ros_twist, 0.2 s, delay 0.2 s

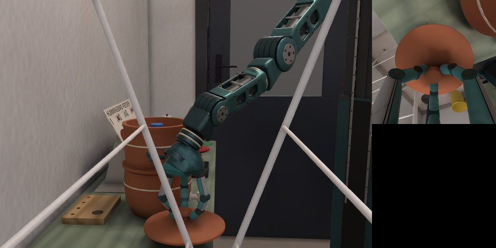R 608 209 76, 0 0 -100, -98 -20 0, 29, tips 0 -23 152, 20 11 152, -20 11 152. Base. Camera 857 1001 418, -30 -94 -17, -95 31 -1

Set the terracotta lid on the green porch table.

twist: {linear: {x: -0.001, y: 0.001, z: -0.067}, angular: {x: 0.00, y: 0.00, z: 0.00}}
gripper: {position: 0.014}
thumb: {thumb_x: 0.000, thumb_y: 0.000, thumb_z: 0.000}
index: {index_x: 0.000, index_y: 0.000, index_z: 0.000}
middle: {middle_x: 0.000, middle_y: -0.005, middle_z: -0.001}
cmd_vel: {linear: {x: 0.000, y: 0.000}, angular: {z: 0.00}}
